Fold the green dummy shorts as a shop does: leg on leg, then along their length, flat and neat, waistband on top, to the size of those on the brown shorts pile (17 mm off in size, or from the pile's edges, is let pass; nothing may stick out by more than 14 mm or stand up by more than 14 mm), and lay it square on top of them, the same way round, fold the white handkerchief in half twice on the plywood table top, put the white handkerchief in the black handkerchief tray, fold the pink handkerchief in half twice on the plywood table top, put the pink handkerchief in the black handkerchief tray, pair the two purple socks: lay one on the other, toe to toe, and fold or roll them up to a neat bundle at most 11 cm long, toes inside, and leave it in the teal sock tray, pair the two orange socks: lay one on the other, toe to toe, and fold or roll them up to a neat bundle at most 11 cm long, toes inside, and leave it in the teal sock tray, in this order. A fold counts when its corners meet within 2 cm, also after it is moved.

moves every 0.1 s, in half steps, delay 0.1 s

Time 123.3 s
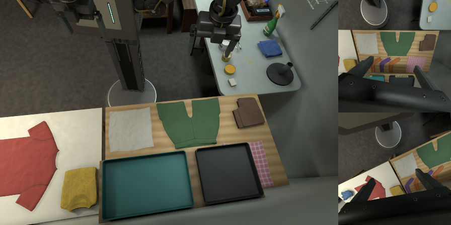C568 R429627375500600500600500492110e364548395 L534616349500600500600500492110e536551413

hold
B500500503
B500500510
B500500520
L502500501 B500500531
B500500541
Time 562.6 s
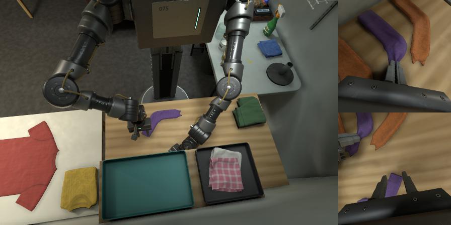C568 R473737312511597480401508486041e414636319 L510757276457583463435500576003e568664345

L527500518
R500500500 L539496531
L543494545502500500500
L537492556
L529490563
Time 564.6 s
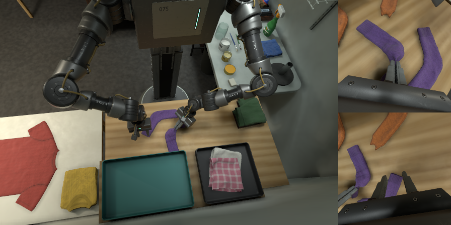C568 R473737312511597480401508486041e414636319 L519751327458583464435500576003e606663350

hold
L500500500
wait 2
R512502497502500501500 L501500504
R529502491502498501500 L504500507499502502500
R551506483503498503500 L509500512497502505500
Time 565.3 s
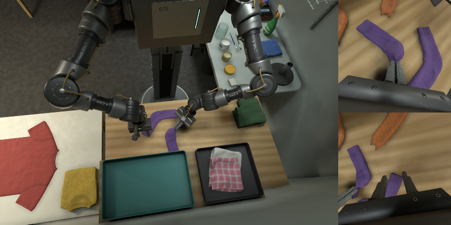C568 R475737311510598481401508486041e415636319 L519751327458583464435500576003e606663350

R571510480505496505500 L513500517495504505500
R585514478507496504500 L513502519493506506500
R588516479507496504500 L516502521494506508500
R586520482507496504500e603512492 L513500519496506507500
R583524487506498507500 L511498520495504505500
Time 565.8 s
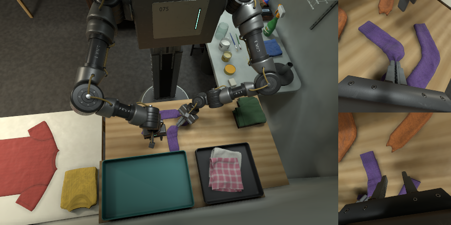C568 R493740306507599487402505483041e434638315 L522751332452579462438500578003e612665355

R584528491506498507500 L511500520495506505500
R583532493508498506500 L513502519496506507500
R573530496505498505500 L512500515496506507500
R557526498503500505500 L507498513
R535516499502500501500 L504500507497502503500
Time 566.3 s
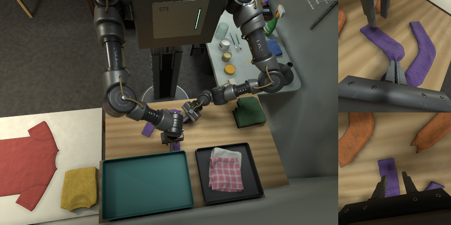C568 R513748304502600493402501482041e459644316 L525751336446575462442499581003e619667360

hold
hold
hold
R500500500
hold
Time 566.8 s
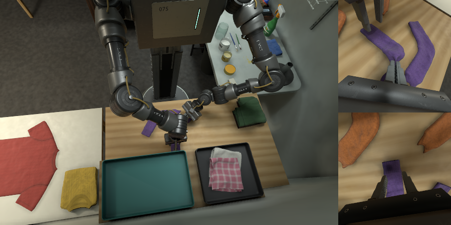C568 R516749304502600494402501482041e465646318 L525751337445574461442500581003e620668361

R502512500500504502500
R505532497500510502500
R507542496500510500500
R508540498
R504528499
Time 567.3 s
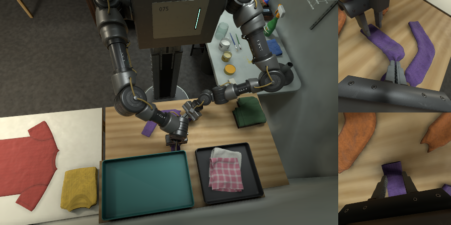C568 R517755303501600494401500487041e468650320 L525751337445574461442500581003e620668361

R502520501
R500510500
hold
R500504500500500500494
L500500500
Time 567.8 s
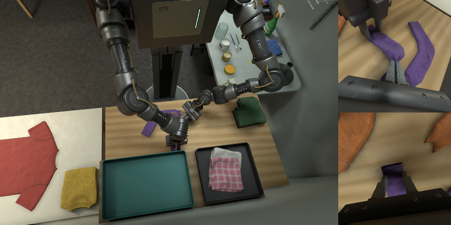C568 R518758303501600494401500487041e470653321 L525751337445574461442500581003e620668361

hold
R498502500500500500497
hold
hold
R498502500500500500496
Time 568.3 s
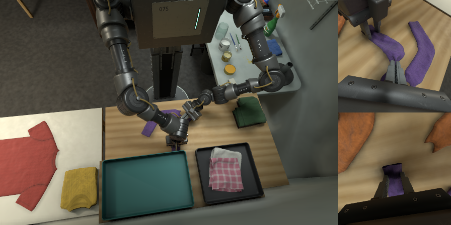C568 R518758303501600494401500487032e469653321 L525751337445574461442500581003e620668361

hold
hold
R500502500500500500494
hold
hold
